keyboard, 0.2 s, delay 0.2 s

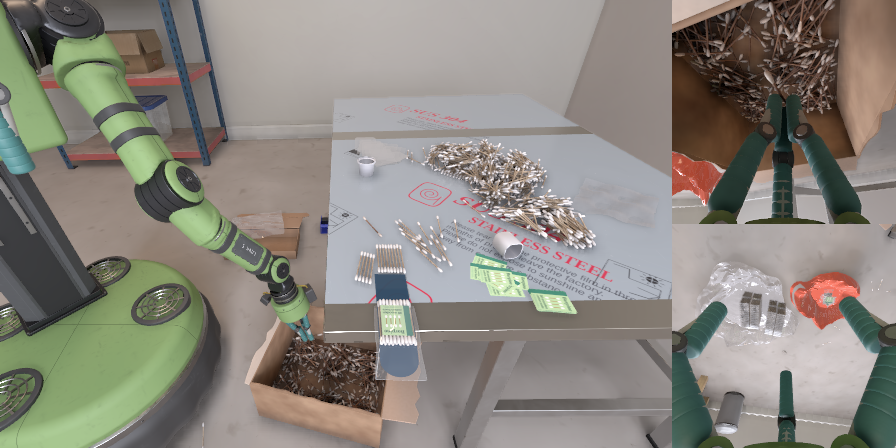R -251 95 163, 0 100 0, 65 0 76, 102. L -95 737 557, 28 96 -8, 8 6 100, 6. Camera 881, -2 57 82, 100 3 0

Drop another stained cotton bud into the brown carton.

L> z24
